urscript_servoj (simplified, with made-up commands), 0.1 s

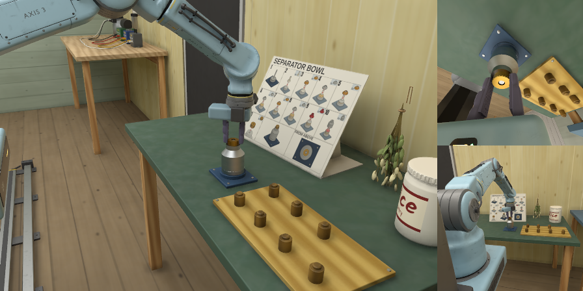R joints -6 65 -14 63 -1 63 102, 722 -4 101, 0 0 -100, 79 -62 0, 29. Torso joints 483. Base. Camera 287 -787 449, 40 83 -38, 90 -43 0
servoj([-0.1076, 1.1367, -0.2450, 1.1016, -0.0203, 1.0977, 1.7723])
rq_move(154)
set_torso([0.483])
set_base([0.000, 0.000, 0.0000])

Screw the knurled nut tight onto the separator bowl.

servoj([-0.1340, 1.1376, -0.3110, 1.1177, 0.0548, 1.0993, 1.9835])
rq_move(174)
